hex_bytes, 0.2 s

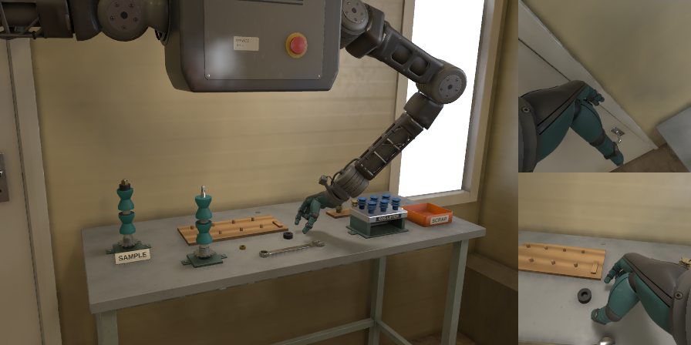R 137 471 1279, -48 87 -12, -24 0 97, 39, tips 15 10 124, 15 83 125, 6 44 74, -10 40 66. L -611 -89 1172, 0 100 0, 41 0 -91, 96, tips 15 12 123, 21 -106 124, 4 -106 125, -13 -107 122. Base. Camera 509, 0 23 97, 100 -1 0

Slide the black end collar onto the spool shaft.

800800800800800800994800800800800800800800800800800800800800800800800800800000800800800800800800800800800800800800800800800
